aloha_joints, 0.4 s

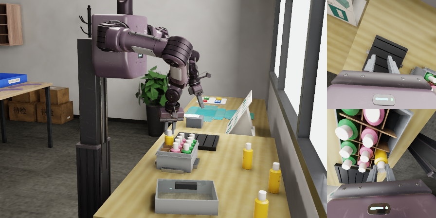R joints 84 19 -121 116 -44 -11 64, 264 30 142, -15 29 -94, -90 -43 0, 23. L joints 98 93 -122 130 -57 -31 -42, 368 364 208, 32 10 -94, 33 -95 1, 35. Torso joints 930. Base. Camera 621 -1544 624, -23 95 -23, 97 24 2
[1.709, 1.616, -2.138, 2.266, -0.990, -0.543, -0.732, 0.32, 1.465, 0.325, -2.109, 2.021, -0.770, -0.193, 1.110, 0.21, 0.930, 0.000, 0.000, 0.000]

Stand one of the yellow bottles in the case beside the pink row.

[1.710, 1.617, -2.137, 2.267, -0.991, -0.542, -0.731, 0.32, 1.422, 0.299, -2.156, 1.957, -0.714, -0.207, 1.064, 0.32, 0.930, 0.000, 0.000, 0.000]
